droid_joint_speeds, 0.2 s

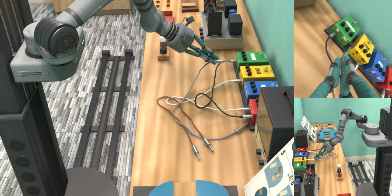R joints 57 -102 59 98 69 -42 77, 654 154 89, 78 6 -62, 62 3 78, 9. Torso joints 798. Base. Camera 497 -1173 884, -7 80 -59, 100 4 -6

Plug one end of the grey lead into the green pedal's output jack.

[-0.66, 0.39, 0.41, -0.48, 0.74, -0.22, -0.17, 1.00, 0.000, 0.000, 0.000, 0.00]
